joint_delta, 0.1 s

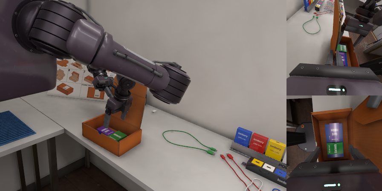R joints 60 33 -79 98 -74 -18 55, 431 -45 905, 0 25 -97, 100 3 1, 95. L joints 60 38 -74 72 -60 33 35, 518 57 956, -14 -82 -55, -98 3 20, 6. Torso joints 820. Base. Camera -207 -679 1387, 74 57 -37, 63 -77 8

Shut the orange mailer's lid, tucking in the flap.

R560569460581517565536497 L500500500500500499501494 B500500500
